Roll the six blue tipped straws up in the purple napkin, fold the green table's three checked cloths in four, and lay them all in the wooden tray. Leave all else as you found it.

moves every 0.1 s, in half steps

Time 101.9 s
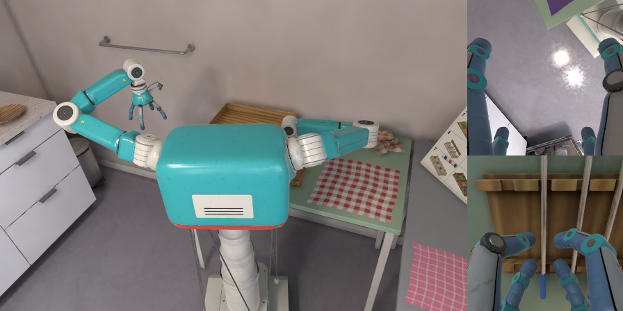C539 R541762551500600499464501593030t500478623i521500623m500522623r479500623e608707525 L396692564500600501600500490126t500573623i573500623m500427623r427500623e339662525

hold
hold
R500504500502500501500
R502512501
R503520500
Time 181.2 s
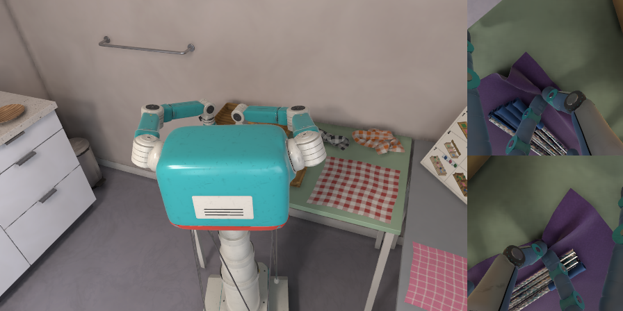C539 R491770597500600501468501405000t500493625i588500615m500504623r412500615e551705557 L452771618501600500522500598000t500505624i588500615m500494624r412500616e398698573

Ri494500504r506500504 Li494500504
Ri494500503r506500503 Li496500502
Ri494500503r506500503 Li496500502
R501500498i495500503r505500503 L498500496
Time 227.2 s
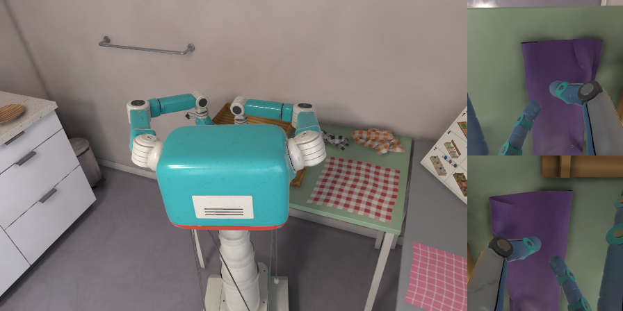C539 R491756589500600500406500465018t500485623i590500614m500516623r404500608e556702557 L446756609500600500467500594018t500516623i596500608m500484623r407500611e386690571

hold
R500498497
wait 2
L501498498t500501501i500500501m500499501r497500498
Lt500512504i495500504m500488504r502500501
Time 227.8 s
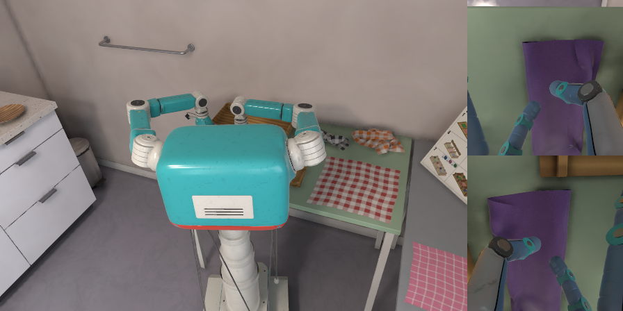C539 R491756589500600500406500466018t500485623i590500614m500516623r404500608e556703557 L446756609500600500466500594020t500517624i596500608m500483623r406500611e386690571

Lt500532506i487500510m500467506r510500507
Lt500545502i480500513m500452502r518500511
Lt500542496i482500511m500456496r518500510
Lt500527494m500472494r512500506
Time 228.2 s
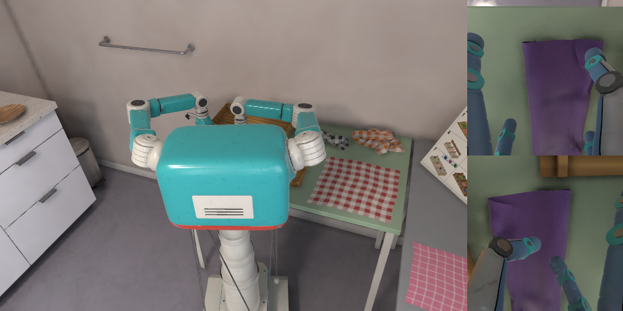C539 R491756589500600500406500466018t500485623i590500614m500516623r404500608e556703557 L446756609500600500466500594116t500565626i577500622m500436626r424500622e386690571

hold
Li497500501
hold
Rt500499501m500501501
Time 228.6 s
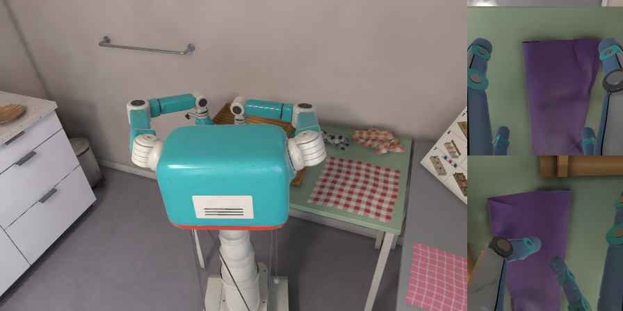C539 R491756589500600500406500466018t500485623i590500614m500516623r404500608e556703557 L446756609500600500466500594126t500573623i572500623m500428624r427500623e386690571

Rt500487504i499500500m500513504r505500504
Rt500467506i492500505m500533506r513500510
Rt500456502i486500508m500548501r520500513
Rt500460496i487500506m500544496r519500511
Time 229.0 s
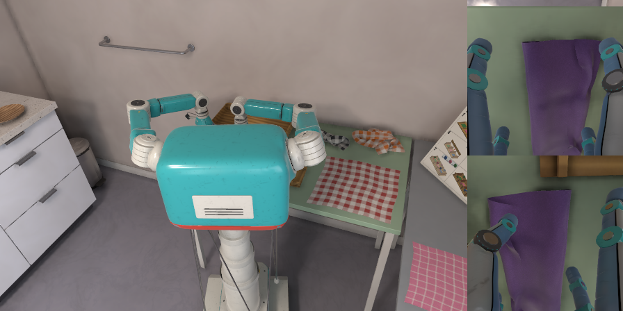C539 R491756589500600500406500466093t500447629i577500622m500553629r418500619e556703557 L446756609500600500466500594126t500573623i572500623m500428624r427500623e386690571

Rt500473494i493500502
hold
hold
Rt500499499i502500499
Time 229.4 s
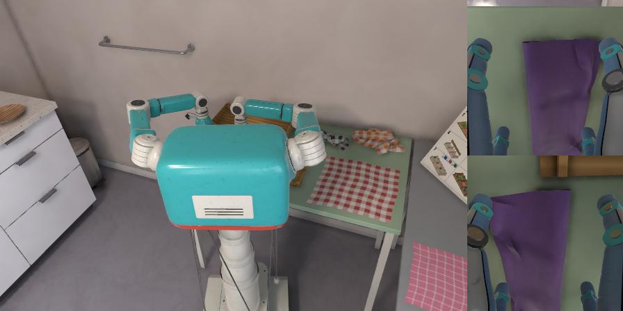C539 R491756589500600500406500466126t500427623i572500623m500572624r427500623e556703557 L446756609500600500466500594126t500573623i572500623m500428624r427500623e386690571

Li501500499
Li506500497r495500498
Li512500494r487500493
Li519500489r485500492
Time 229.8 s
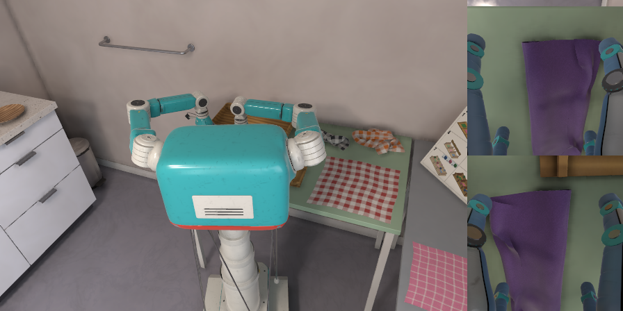C539 R491756589500600500406500466126t500428623i573500623m500572624r427500623e556703557 L446756609500600500466500594126t500573623i578500621m500428624r422500621e386690571

Lr483500488
Li511500492r489500492
Li507500494r492500494
hold
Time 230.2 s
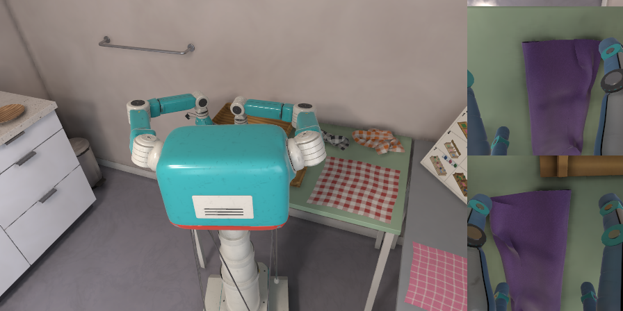C539 R491756589500600500406500466126t500428623i573500623m500572624r427500623e556703557 L446756609500600500466500594126t500573623i594500611m500428624r405500610e386690571

hold
Ri500500499r499500500
Ri506500497r494500497 Lr499500499
Ri514500492r486500492
Ri516500491r486500492
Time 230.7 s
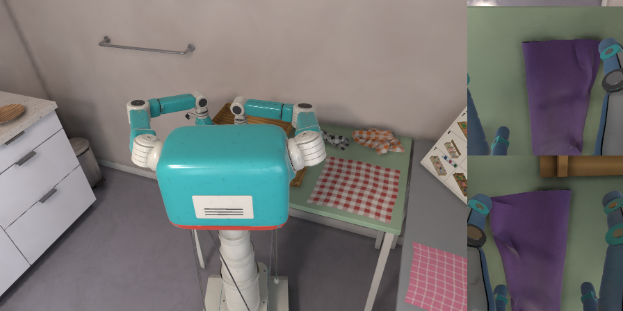C539 R491756589500600500406500466126t500428623i578500620m500572624r421500621e556703557 L446756609500600500466500594126t500573623i596500608m500428624r405500610e386690571

Ri515500491r485500490
Ri510500493r489500492
Ri508500494r492500493
hold
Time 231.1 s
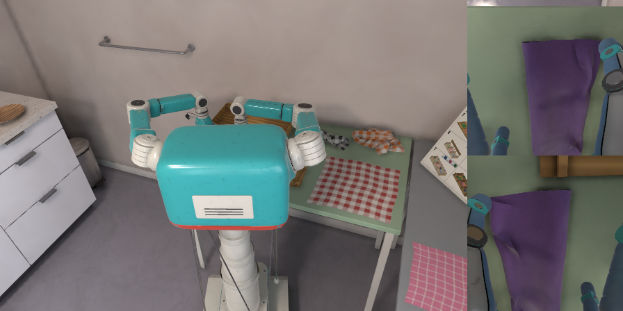C539 R491756589500600500406500466126t500427623i594500611m500572624r406500610e556703557 L446756609500600500466500594126t500573623i596500608m500428624r405500610e386690571

hold
R500498497500496500500t500507500m500494499 L500498497500502500500t500493500m500506500
R500498497500490500500t500513500m500488499r499500500 L501498496500504500500t500488500m500512500
R500498497500484500500t500512500m500489499 L501500496500506500500t500489499e502492501
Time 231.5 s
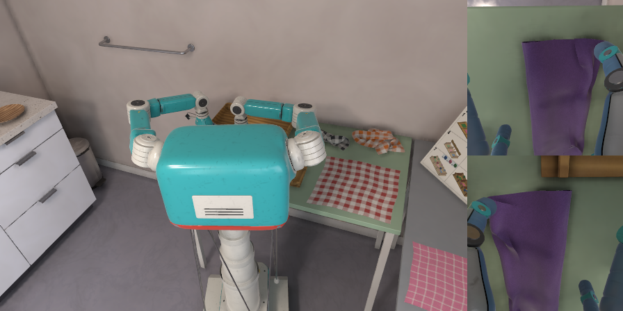C539 R491756589500600500407500463117t500435623i596500609m500565624r404500608e556703557 L446756609500600500467500595118t500566624i596500608m500434624r405500610e386690571

R500496497500482500500t500509500m500489500 L504500495500508500500t500491499m500509499e502494501
R500498497500478500500t500506500m500488500e500490503 L504500495500510500500t500493500m500510499
R498498499500476500500t500505500m500488500 L504502495500510500500t500495500m500510499
R498496499500476500500t500505500m500488500 L504502495500510500500t500495500m500511500
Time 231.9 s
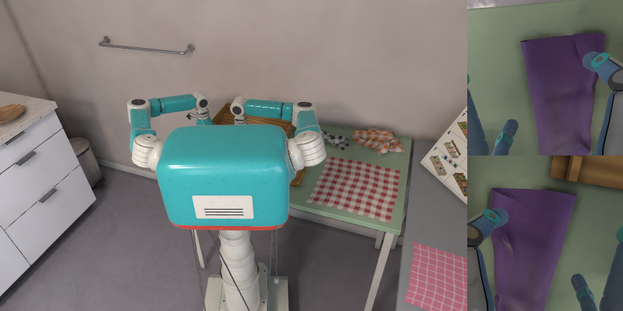C539 R490756589500600500413500450095t500444623i596500609m500553623r403500608e556701558 L447757608500600500473500596097t500556623i596500608m500445623r405500610e386689571

R500498497500476500500t500506500m500488500 L502502494500510500500t500494500m500512500
R500498497500474500500t500507500m500488500 L502502497500510500500t500493500m500512500
R500498497500474500500t500508500m500494500 L502502497500512500500t500492500m500512500
R498498496500476500500t500508500m500495500 L504502495500512500500t500492500m500505500
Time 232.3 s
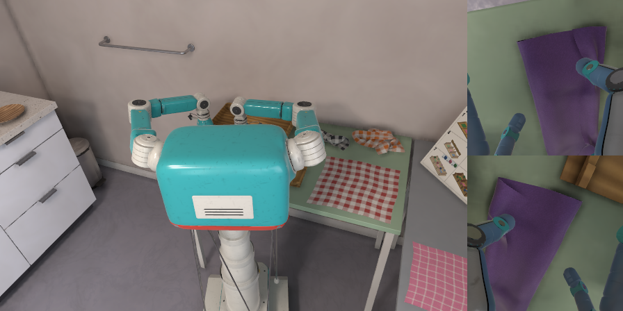C539 R490756588500600500426500432072t500453623i596500609m500539623r404500608e556701558 L448758608500600499482500598073t500547623i596500608m500460623r405500610e387690571

R500498497500476500500t500508500m500496500 L502502494500510500500t500492500m500505500
R498498499500474500500t500501500m500498500 L502502494500510500500t500490500
R498498499500474500500t500510498i499500501m500484496r501500501 L504502495500510500500t500492499i498500502m500514497r500500499
R498498496500476500500t500504500i500500499m500499500r501500500 L504502495500512500500t500498500i500500501m500501500r499500499
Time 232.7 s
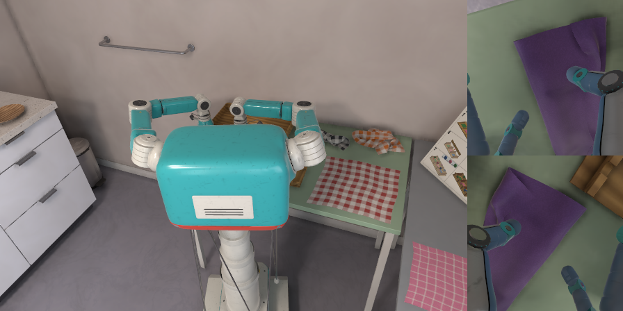C539 R490757588500600500441500420059t500461623i596500609m500533623r404500609e556700558 L448759607500600499490501600056t500536623i596500608m500467623r405500610e387691571

R500498497500476500500t500505500 L501502496500510500500t500493499i499500501m500508498r499500499
R500498497500474500500r499500499 L501502496501510498500t500499500i500500499m500495501
R500498497500474500500t500501500r498500498 L504502495503512500500i501500499r497500497
R500498497500476500500i502500498r498500498 L504502495502510501500
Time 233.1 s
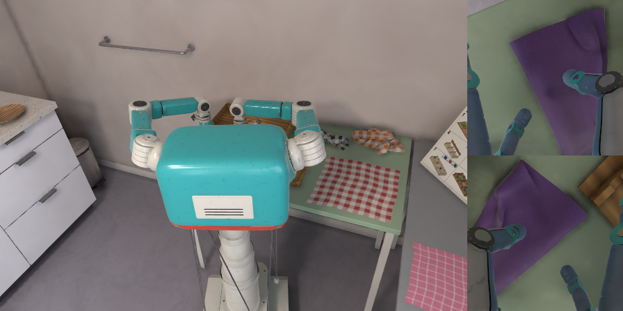C539 R490757588500600500457500410055t500465623i593500611m500534623r406500611e556700558 L449760606500600500499500600052t500534623i594500611m500468623r406500611e387691571

R500498497500476500500i502500498r497500497 L504502495500510500500i503500497
R497502498500476500500i502500498r498500498 L502502497500510500500
R493506499499476502500i502500498r498500498 L502502497500510500500
R488514499500476503500i504500496 L502502494500510500500i503500497
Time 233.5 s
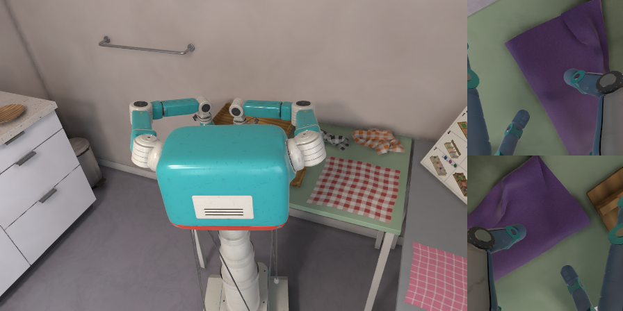C539 R489758588500600500475500403056t500465623i592500612m500535623r408500612e555700558 L449761606500600500506500600055t500534623i594500610m500466623r406500611e388692571

R486518499502480501500r498500498 L502502494500510500500
R487516500501484498500r496500496 L502500497500508500500
R490510500500488500500
R496504499 L501498498500502500500
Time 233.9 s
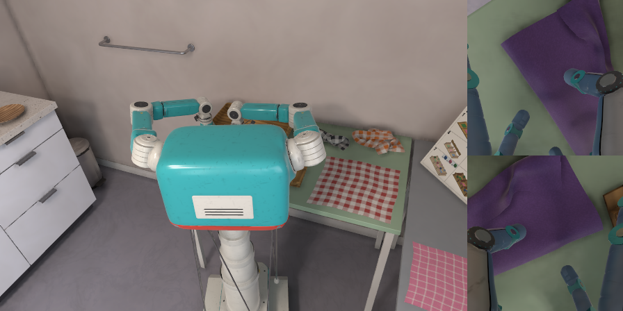C539 R486762588500600500487500401056t500465623i592500612m500535623r408500612e552702558 L450762605500600500512500599055t500534623i594500610m500466623r406500611e388692571

R498500499
hold
hold
R500500497 L500500497
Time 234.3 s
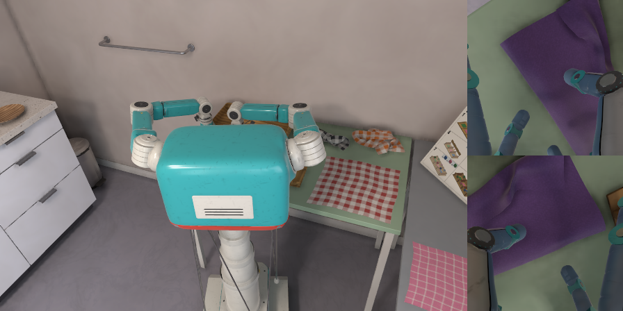C539 R486762588500600500488500401056t500465623i592500612m500535623r408500612e552702558 L450762605500600500513500599055t500534623i594500610m500466623r406500611e388692571

R500502497 L500502497
R501504498 L500506497
R501508498 L500508500
R501510498 L500510500
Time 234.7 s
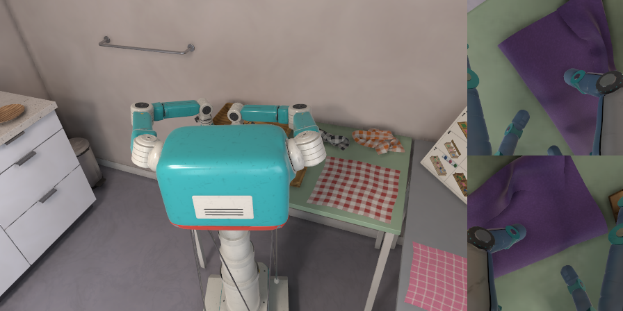C539 R486764588500600500488500401056t500465623i592500612m500535623r408500612e552703558 L450764605500600500513500599055t500534623i594500610m500466623r406500611e388693571

R500510497 L500512497
R498512499501500498500 L500512497
R498512499 L498512499
R501510498 L498512499
